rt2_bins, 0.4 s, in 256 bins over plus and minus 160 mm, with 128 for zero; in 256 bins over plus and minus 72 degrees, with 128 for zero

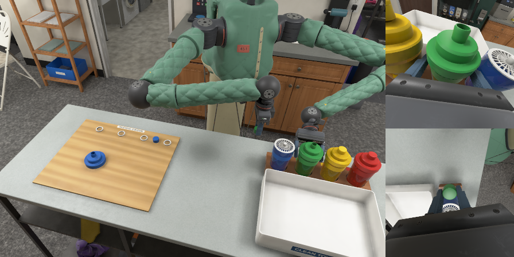R 665 -129 218, -1 0 -100, -97 26 1, 31. L 764 79 117, 85 -40 -34, -42 -91 0, 92. Base. Camera 1441 -554 987, -73 14 -67, 18 98 1

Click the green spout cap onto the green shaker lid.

0 161 195 140 128 128 141 252 128 129 128 128 128 128 41 128 128 128
